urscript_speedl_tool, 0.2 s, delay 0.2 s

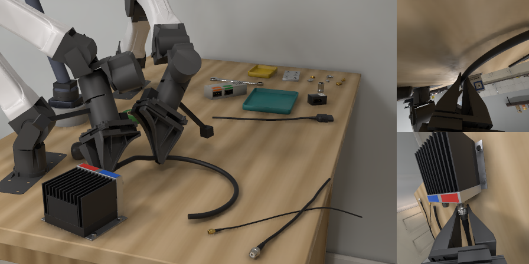R -168 459 968, 32 81 -49, -70 55 46, 19. L -69 481 1095, -36 69 -63, 57 -37 -74, 9. Camera 510, 1 36 93, 100 -1 0

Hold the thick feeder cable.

speedl(in_tool([0.000, 0.001, 0.000, 0.06, 0.01, 0.02]), a=5) # right
rq_move(225) # right
speedl(in_tool([0.000, 0.000, 0.000, 0.00, 0.00, 0.00]), a=5) # left
rq_move(237) # left
